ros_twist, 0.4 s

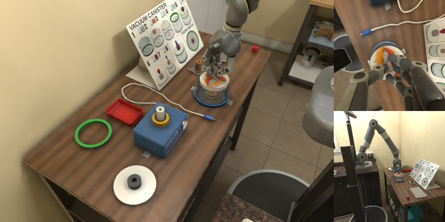R 499 -48 139, 14 6 -99, 93 -35 11, 8, tips 0 -14 175, 30 4 175, 0 18 179, -30 1 175. Base. Camera 246 751 776, 35 -59 -73, -86 -51 0

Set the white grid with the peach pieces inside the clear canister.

twist: {linear: {x: 0.001, y: 0.000, z: -0.030}, angular: {x: 0.00, y: 0.00, z: 0.00}}
gripper: {position: 0.000}
thumb: {thumb_x: 0.000, thumb_y: 0.000, thumb_z: 0.000}
index: {index_x: 0.000, index_y: 0.000, index_z: 0.000}
middle: {middle_x: 0.000, middle_y: 0.000, middle_z: 0.000}
ring: {ring_x: 0.000, ring_y: 0.000, ring_z: 0.000}
cmd_vel: {linear: {x: 0.000, y: 0.000}, angular: {z: 0.000}}
